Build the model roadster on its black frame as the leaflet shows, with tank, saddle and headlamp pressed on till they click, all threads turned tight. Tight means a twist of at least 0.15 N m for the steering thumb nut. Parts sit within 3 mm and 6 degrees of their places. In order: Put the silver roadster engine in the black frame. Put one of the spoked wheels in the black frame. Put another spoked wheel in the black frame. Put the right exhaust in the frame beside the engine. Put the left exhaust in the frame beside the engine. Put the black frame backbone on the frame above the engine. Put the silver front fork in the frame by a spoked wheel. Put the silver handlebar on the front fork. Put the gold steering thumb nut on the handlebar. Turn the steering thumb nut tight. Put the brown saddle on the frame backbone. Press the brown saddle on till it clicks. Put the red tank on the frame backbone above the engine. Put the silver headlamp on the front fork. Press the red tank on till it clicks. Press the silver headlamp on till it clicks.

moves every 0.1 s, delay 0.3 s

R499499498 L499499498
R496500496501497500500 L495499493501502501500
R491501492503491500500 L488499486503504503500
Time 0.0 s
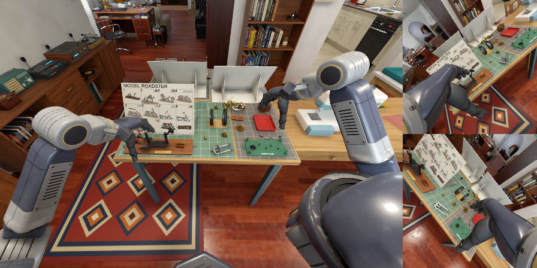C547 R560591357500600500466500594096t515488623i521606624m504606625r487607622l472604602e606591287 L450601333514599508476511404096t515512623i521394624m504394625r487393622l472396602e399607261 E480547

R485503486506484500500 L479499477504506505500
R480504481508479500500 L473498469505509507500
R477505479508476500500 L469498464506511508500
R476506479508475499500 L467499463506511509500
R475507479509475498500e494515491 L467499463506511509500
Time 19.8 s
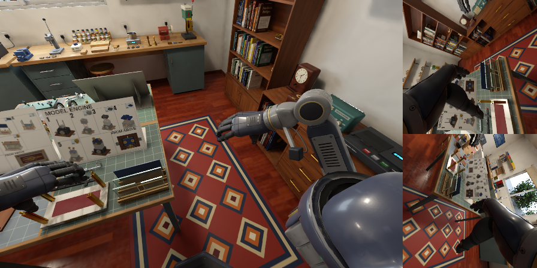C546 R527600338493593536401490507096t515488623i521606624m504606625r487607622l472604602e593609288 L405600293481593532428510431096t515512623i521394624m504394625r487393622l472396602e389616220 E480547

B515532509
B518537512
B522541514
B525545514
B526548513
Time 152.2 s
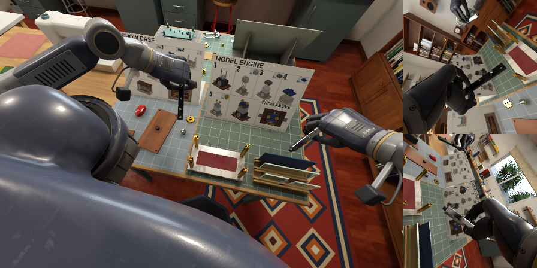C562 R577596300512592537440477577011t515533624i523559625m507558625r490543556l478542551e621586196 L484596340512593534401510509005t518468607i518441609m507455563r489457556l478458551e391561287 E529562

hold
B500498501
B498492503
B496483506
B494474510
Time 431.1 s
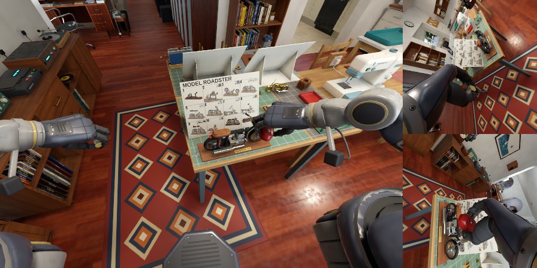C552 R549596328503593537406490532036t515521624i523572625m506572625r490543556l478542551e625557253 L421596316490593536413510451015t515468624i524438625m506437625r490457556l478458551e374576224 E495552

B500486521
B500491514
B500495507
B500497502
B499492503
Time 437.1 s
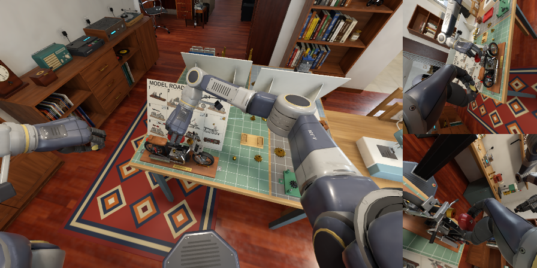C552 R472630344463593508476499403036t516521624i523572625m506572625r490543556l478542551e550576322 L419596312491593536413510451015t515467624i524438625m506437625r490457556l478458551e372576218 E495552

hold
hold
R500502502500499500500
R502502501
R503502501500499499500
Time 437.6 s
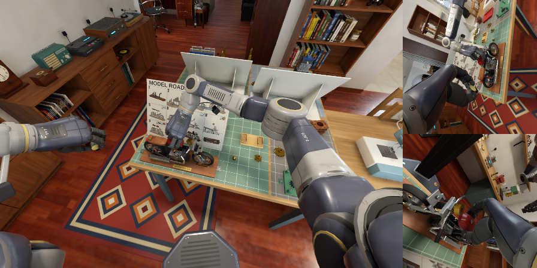C552 R471634345463593509476500403036t516521624i523572625m506572625r490543556l478542551e549578322 L419596313490593536413510451015t515467624i524438625m506437625r490457556l478458551e372576218 E495552

R503503501
R501505501
R499507501
R498507502
R498506502
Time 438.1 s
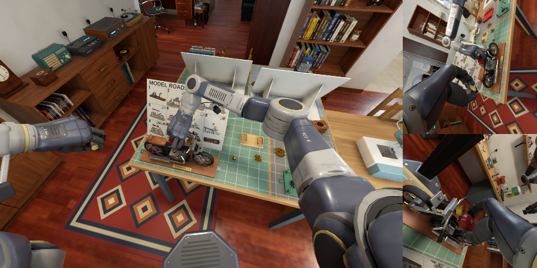C552 R473635344464593509478501403036t516521624i523572625m506572625r490543556l478542551e550578322 L419596313490593536413510451015t515467624i524438625m506437625r490457556l478458551e372576218 E495552

R499505501
R499505501
R499506502
R498507502
R498505502t501530490
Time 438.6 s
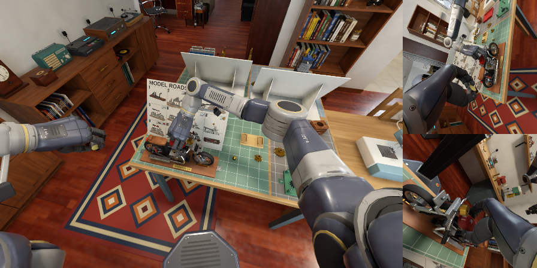C552 R473637344464593509478500403036t516521624i523572625m506572625r490543556l478542551e550579322 L419596313490593536413510451015t515467624i524438625m506437625r490457556l478458551e372576218 E495552

hold
hold
hold
hold
R498502503
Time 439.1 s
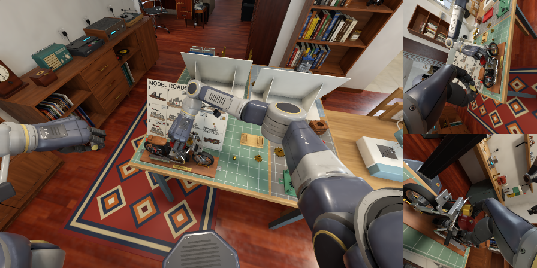C552 R473639344464593509478500403036t515521624i523572625m506572625r490543556l478542551e550580321 L419596313490593536413510451015t515467624i524438625m506437625r490457556l478458551e372576218 E495552

R496502504
R495502504
hold
hold
R496502504t501527492i498485496m499486495
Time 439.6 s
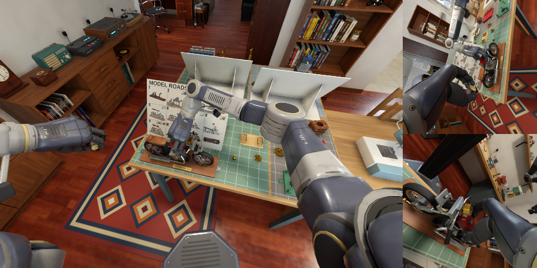C552 R473639345464593508478500402036t515522624i524572625m507572625r490543556l478542551e548580322 L419596313490593536413510451015t515467624i524438625m506437625r490457556l478458551e372576219 E495552

R495502505t500513498i499493499m500493498
Rt500499500i500501500m500501500
Rt499498500i500501500m500501500
Rt499497500i500502500m500502500
Rt499496500i500503500m500503500
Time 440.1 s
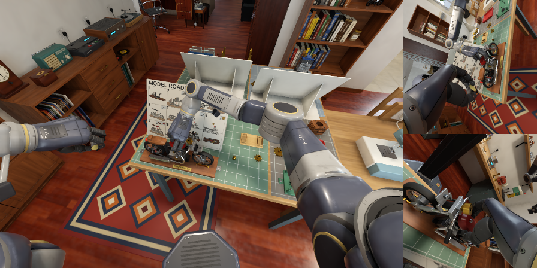C552 R472639345464593508478500402037t516521624i524573625m507573625r490543556l478542551e548580322 L419596313490593536413510451015t515467624i524438625m506437625r490457556l478458551e372576219 E495552

R498501503t500495500i500504500m500505500r500499502l500499501
R499499502t500496500i500504500r500500504l501498505
R499491501t500498500i500502500m500501500r501497505l500499503
R499483501i500499500r500498506l501499505e512488503
R499480502r500500504l501499504
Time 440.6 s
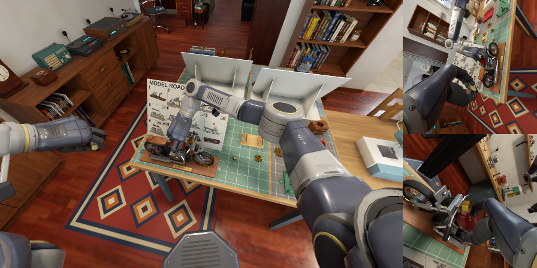C552 R472639345464593509478500403049t516515624i524579626m507579625r490542558l478541553e548580321 L419596313491593536413510451015t515467624i524438625m506437625r490457556l478458551e372576218 E495552

R499483502t500501500r500501503
R498490501r500500502l500499502
Rl500500502
Rr500499501l500500501
Rr500500501
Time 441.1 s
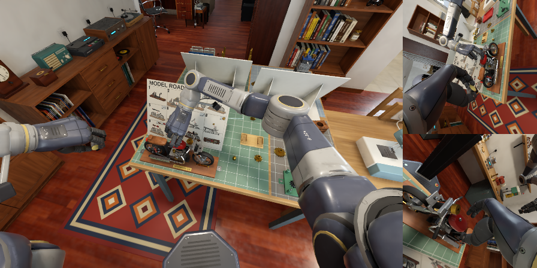C552 R472630345464593509478501403048t515515624i524578626m507579625r490541565l479539558e549575323 L419596313490593536413510451015t515467624i524438625m506437625r490457556l478458551e372576218 E495552

hold
Rt515505501i501510500m500504501r500500502
Rt541528493i502532495m500521502r500500517l501498505
Rt552550477i502548485m499544497r496526548l497507528
Rt536566461i501547477m498558484r493578546l487542544
Rt498566454i501534477m498547480r493598516l477575525
Rt488555460i501517486m498526484r496577484l483572500
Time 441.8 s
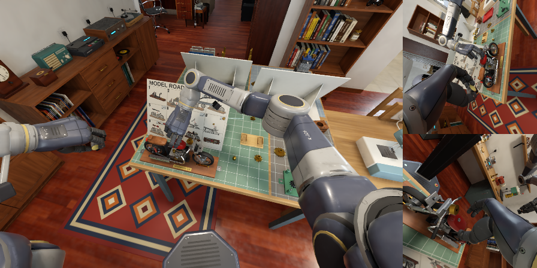C552 R472630345464593509478500403051t544530623i525599624m507592628r490539577l479538563e549575323 L419596313490593536413510451015t515467624i524438625m506437625r490457556l478458551e372576218 E495552

Rt491543467i500504496m499511491r500525487l493537489
Rt497521482i496489510m499499501r500504496l499510493
Rt495490505i491460526m499462518r501475514l500495503
Rt486474511i491429526m500413506r504433510l507466512
Rt473462505i496421513m502406469r507409476l516431495
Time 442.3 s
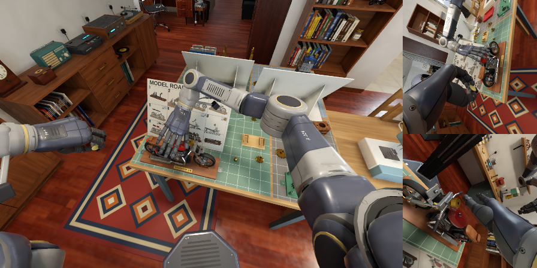C553 R472631344463593508480500402033t562597581i527641600m504648607r483639603l458615593e550575320 L420596311491593535413510451015t515467624i524438625m506437625r490457556l478458551e374576215 E495552

R495504507499500499500t468458494i499449501m503438450r506432451l518433466
Rt477469494r504471456l506460459
Rt486485495i499496499l504491474
Rt495494497i500495499m500499496r500499493l504500493
Rt497497497r500500496l502501495
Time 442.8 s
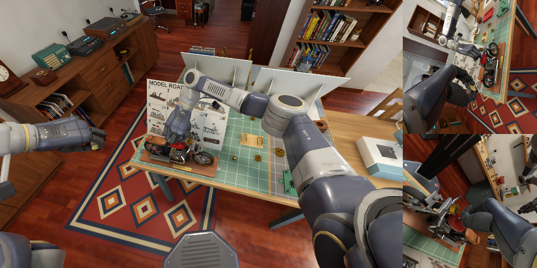C552 R472630345464593508478500402000t531556585i517554626m506545582r490542579l473540578e549575322 L419596313491593535413510451015t515467624i524438625m506437625r490457556l478458551e373576218 E495552

R498503504496503498500i501496499m500500499l501501496
R497503505492507496500
R497503504490509495500
R498503504490509495500
R499503504490510495500
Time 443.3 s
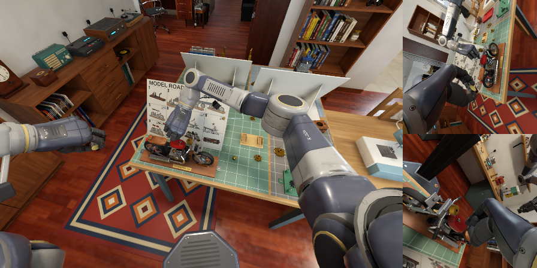C552 R472630346466594506475497403000t521544580i517549625m506543574r490540567l478539560e547575323 L419596313490593536413510451015t515467624i524438625m506437625r490457556l478458551e372576219 E495552

R499503504490510494500
R499503505490510494500
R498503505490510494500
R498504505492509494500
R497504504494506495500
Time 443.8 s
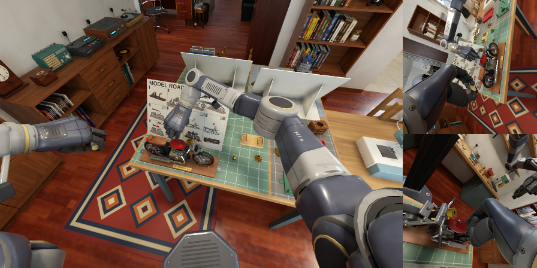C552 R472630346476597493456483412000t521544580i518548625m506543574r490540567l478539560e541577322 L419596313490593536413510451015t515467624i524438625m506437625r490457556l478458551e372576218 E495552

R498505503496503497500
R498507503
R498509503
R498510503
R498511503
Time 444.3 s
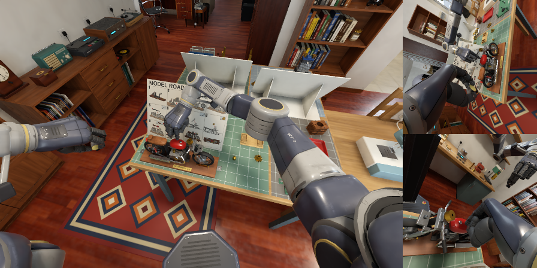C552 R473632347482597484444476420000t521544580i518548625m506543574r490540567l478539560e537577321 L419596312490593536413510451015t515467624i524438625m506437625r490457556l478458551e372576218 E495552

R498512503
R499516503
R499520504
Ri499501500
hold
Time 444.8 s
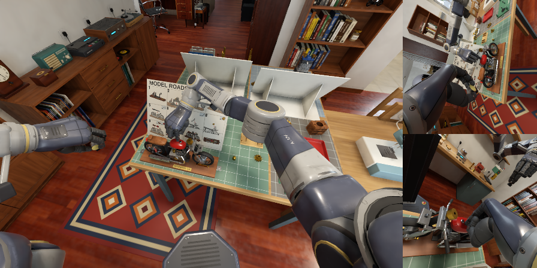C552 R472634347481597484445476420000t521544580i518547624m506543574r490540567l478539560e535579322 L419596313490593536413510451015t515467624i524438625m506437625r490457556l478458551e372577219 E495552

hold
hold
R499499503501500499500i499502501e525497503 L509505508498498497500
R501480501i499503501e535489506 L521508512497495495500t500480493i499506498m499512494
R506467501501503500500i499500500e545486506 L533511515496492493500
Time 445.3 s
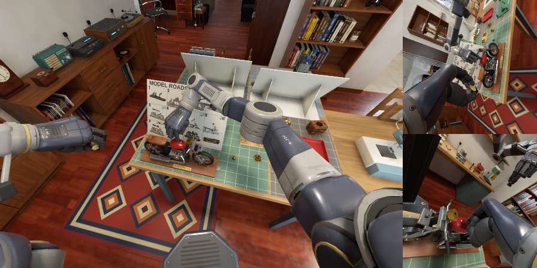C552 R472634347481597483445475420000t521544580i517547624m506543574r490540567l478539560e534579322 L419596313490593536413510451015t515467624i524438625m506437625r490457556l478458551e372577220 E495552

R515467502503508499500i500499500e553486504 L542513516495491491500t500479492i499507498m499513494
R528480502506515497500e568491497 L544513515495491490500
R539493503509520496500i500499500e579495488 L542513515495491491500t501475490i499509497m500514493
R545499504510524497500e582498478 L542514517495490491500t501473489i498510497m500516493
R548501505511526499500e580499468 L543516519494490491500t501473488m500516492
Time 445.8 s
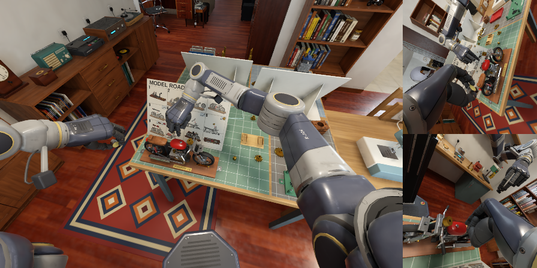C552 R478621346482598489438480424000t521544580i517549625m506543574r490540567l478539560e556572322 L436601319498596528421516440014t515467624i524438625m505437624r490457556l478458551e369573234 E495552

R550502505512527500500e577498458 L544516520493489491500
R551503504512527501500e571497450 L545516520493489491500t501474489m501517492
R550503504513526503500e562501444 L545516520493489491500
R548502504513525505500e553506439 L545516519492489491500
R539502503510521505500e539507446 L545516519492489492500
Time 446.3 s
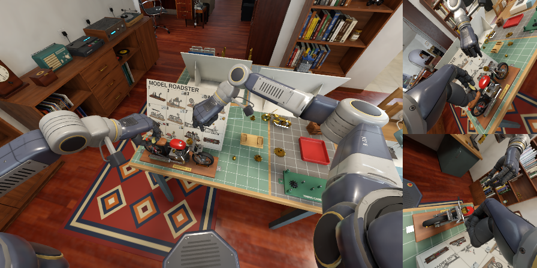C552 R505621349487598518408495461000t521544580i517548625m506543574r490540567l478539560e595571305 L461609328510598517437519424012t516465623i524439625m504437625r490457556l478458551e373577263 E495552

R527502502507515503500e526505458 L544517519492489492500
R514502503505508502500 L536523517493491494500
L526530512495494496500
L514530506498497497500t500475490i498510497m501518491
L505526502
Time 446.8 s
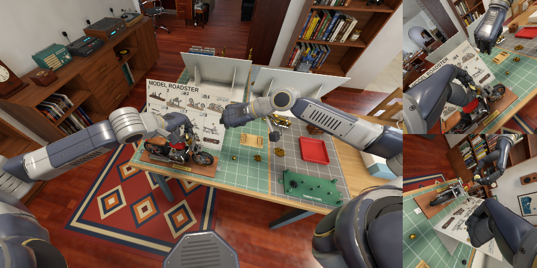C552 R526621352491591540400492497000t521544580i517548625m506543574r490540567l478539560e611573284 L487617337523597505457515411012t516465623i524439625m504436625r490457556l478458551e390588287 E495552

L499517501500499500500t499476490
Lt498483494i499505498m500514493
hold
L499502501
Li498504499
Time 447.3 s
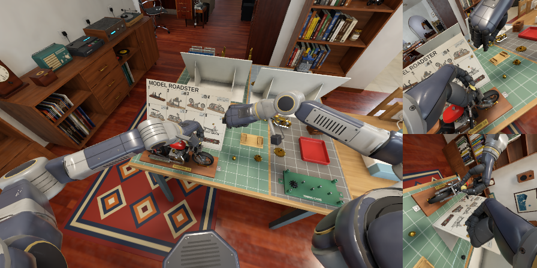C552 R527621352491591541400491497000t521544580i517548625m506543574r490540567l478539560e611573284 L494629339526597503461513409013t515466624i524440625m506436625r490457556l478458551e395595286 E495552

L497503500501502499500
L495504499503503497500
L496505499502502497500
L498505500501501499500
R499501501 L500505500
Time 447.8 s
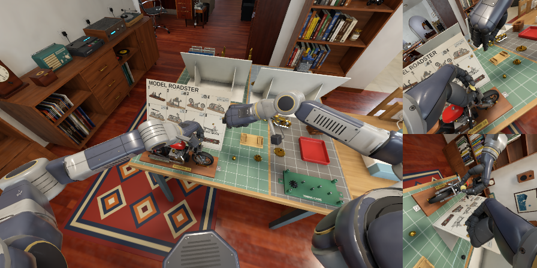C552 R527621352491591541400491497000t521544580i517548625m506543574r490540567l478539560e611573284 L493629339526596504460515410014t515466624i524439625m506436625r490457556l478458551e393596284 E495552

L501505501
L501505501
L500505501
L499505500
L500505500
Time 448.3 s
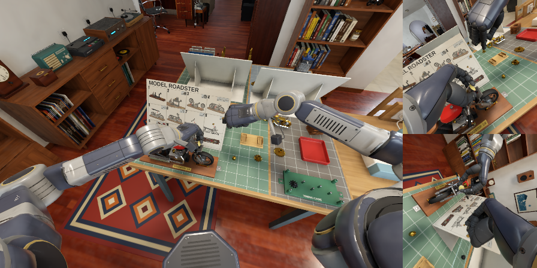C552 R527621352491591541400491497000t521544580i517548625m506543574r490540567l478539560e611573284 L493631338528596505459517410014t514466624i524439625m506436625r490457556l478458551e393597283 E495552

L500504501
hold
hold
Lt500488496i499503499m500509496
Lt500497499i500501500m500502499
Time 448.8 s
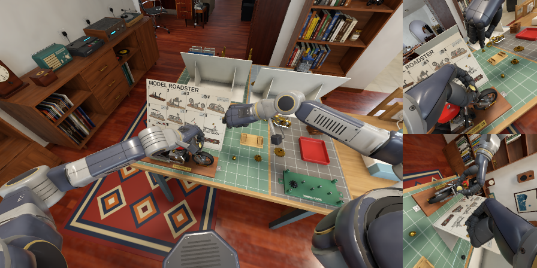C552 R527621352491591541400491497000t521544580i517548625m506543574r490540567l478539560e611573284 L494633338528596505459517410013t514466624i524439625m506436625r490457556l478458551e394599283 E495552

Lt500501500i500499500m500499500
Lt500503500i500497500m500498500
Lt500503500i500496500m500497500
Lt500506500i500494500m500496500r500500501l500500501
Lm500496500r500502504l501502503
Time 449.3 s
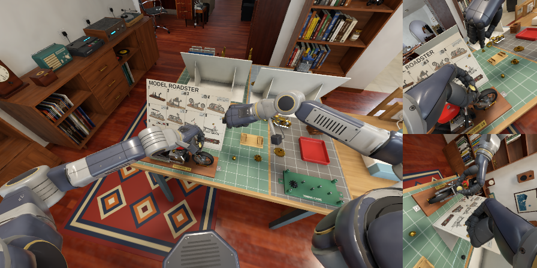C552 R527621352491591541400491497000t521544580i517548625m506543574r490540567l478539560e611573284 L494633338528596505459517410016t514468624i524439625m506434625r490457556l478458551e394599283 E495552

Lt501504500m501499500r500501503l501503504
Li500498500r500502506l500501504
Lr500500504l500500502
L498501501r500500504l500500502
Lr500500502
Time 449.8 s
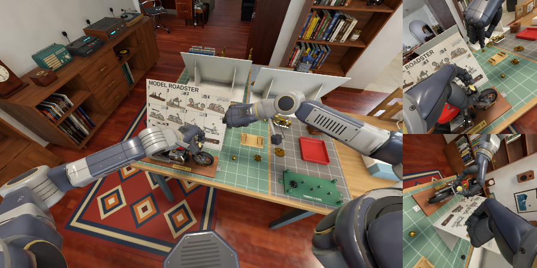C552 R527621352491591541400491497000t521544580i517548625m506543574r490540567l478539560e611573284 L494633338528596505459517410028t515474624i524432625m506430625r490459559l478460554e394599283 E495552

L498501502r500500502l501500502
L498500502r500500502
L497498502r500500502l501500502
L495492502
L492487502r500501501
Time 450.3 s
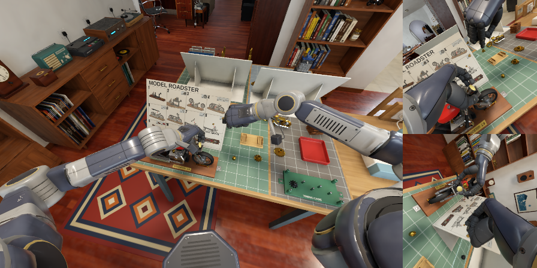C552 R527621352491591541400491497000t521544580i517548625m506543574r490540567l478539560e611573284 L494633338528596505459517410028t515475624i524431625m507431625r490459565l479460558e394598283 E495552

L491487502
L492489503e499491506
L495494503e501493507
hold
hold
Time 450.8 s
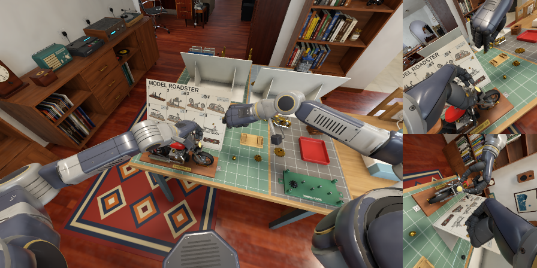C552 R527621352491591541400491497000t521544580i517548625m506543574r490540567l478539560e611573284 L491627339528596505459517410028t515475624i524431625m507431625r490460566l479460559e392596283 E495552

hold
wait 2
L497502501
L496503502
hold
L498502502
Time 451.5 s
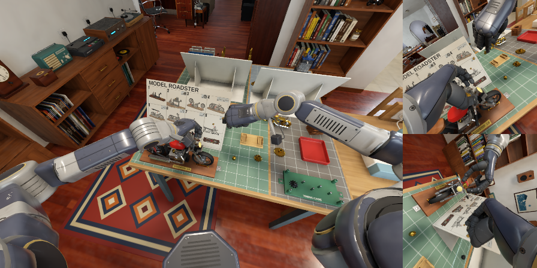C552 R527621352491591541400491497000t521544580i517548625m506543574r490540567l478539560e611573284 L491626339528596505459517410028t515475624i524431625m507431625r490460566l479460559e391594283 E495552

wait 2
Li499499501
Lt515496501i500488501m500495502r500500501
Lt540476493i502469499m500478504r500502514l501502505
Lt550456477i503445486m499445498r497476546l497494529
Lt536442461i502442474m498431482r492425548l488460544
Lt502441455i501460475m498444475r493396513l478424524
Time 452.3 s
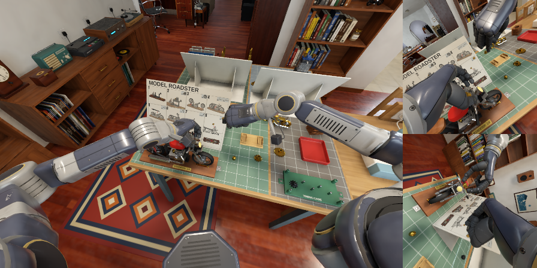C552 R527621352491591541400491497000t521544580i517548625m506543574r490540567l478539560e611573284 L490626339528596505459517410032t524473625i524424626m507428626r490460567l479461559e391594283 E495552

Lt487461470i500481485m499474483l483425497
Lt489483487i499496496m499490491r500473487l493462489
Lt495500501i496511511m499504503r501498498l499491494
Lt498514510i491540526m499544519r501522513l500506505
Lt490528513i492571526m500590504r504570510l507538513
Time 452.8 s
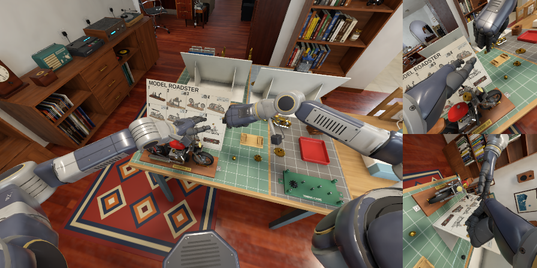C552 R527621352491591541400491497000t521544580i517548625m506543574r490540567l478539560e611573284 L490626339528596505459517410028t560399575i527358599m505352607r483360603l459386593e391594283 E495552

Lt479540508i495577513m502594466r506593475l516570494
Lt468545496i498550501m503558454r506571451l517567465
Lt476531494i500522497r503528454l505537458
Lt486517495i500505499m500503490l505508475
Lt495506498i500503499m500501494r500500494l504500491
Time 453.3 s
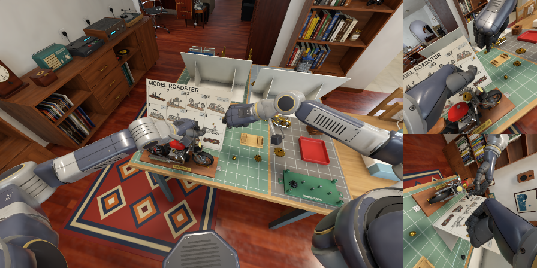C552 R527621352491591541400491497000t521544580i517548625m506543574r490540567l478539560e611573284 L490626339528596505459517410000t542430588i517436628m505450598r488449601l473441598e391594283 E495552

L498502501500500499500t497503498m500500495l502500496
L495503500501499494500t498502499i500504499
L493504499503498489500i500501500
L493504498503497487500
L493504498502497488500
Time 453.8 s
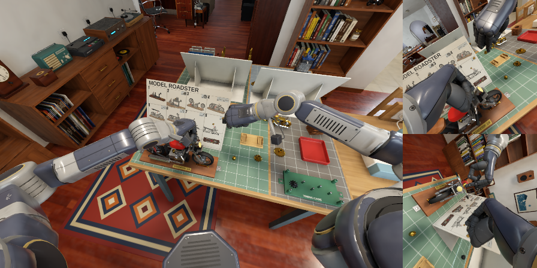C552 R527621352491591541400491497000t521544580i517548625m506543574r490540567l478539560e611573284 L490626339530595506459518410000t522456581i517451625m506457575r490460567l478461560e390596280 E495552

L497505500501499493500
L501507501501500498500
L502508501
L502509501
L501510500
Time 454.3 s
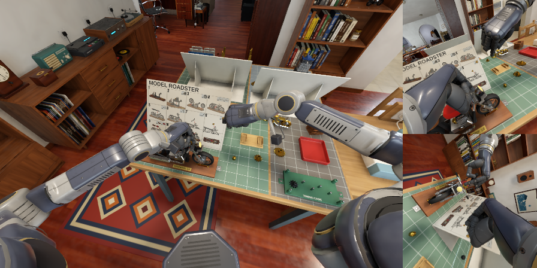C552 R527621352491591541400491497000t521544580i517548625m506543574r490540567l478539560e612573284 L489627338546588511467528410000t521456581i517452625m506457575r490460567l478461560e388603270 E495552

L502510499
L502513499499500500500
L504516500
hold
hold
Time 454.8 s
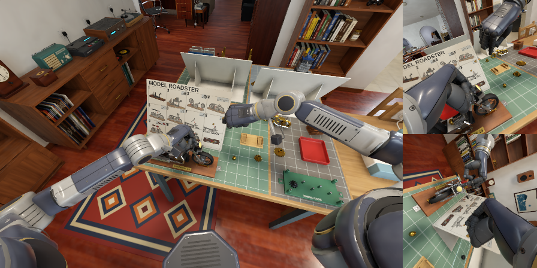C552 R527621352491591541400491497000t521544580i517548625m506543574r490540567l478539560e612573284 L491630338547587512468530410000t521456581i517452625m506457575r490460567l478461560e390606268 E495552

L496499502499501501500e499496504
L488483503500500500500e492487505
L482472506502499500500
L475473505502499503500
L465484505504498509500
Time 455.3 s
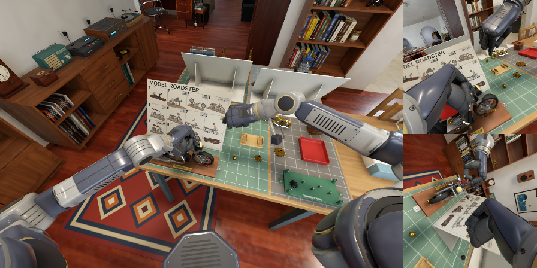C552 R527621352491591541400491497000t521544580i517548625m506543574r490540567l478539560e612573284 L490630338547587512467530410000t521456581i517452625m506457575r490460567l478461560e390605269 E495552

L456494506507496514500
L452501507509494516500e488491484
L451505508510494517500e490494482
L452507508510494517500e492497481
L455507507509494516500
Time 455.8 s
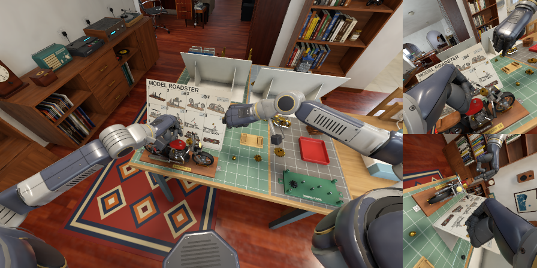C552 R527621352491591541400491497000t521544580i517548625m506543574r490540567l478539560e612573284 L472619341533592523468534412000t521456581i517452625m506457575r490460567l478461560e379594263 E495552

L464505506507496512500
L475504504505497508500
L487504503503498504500
L495503502
hold
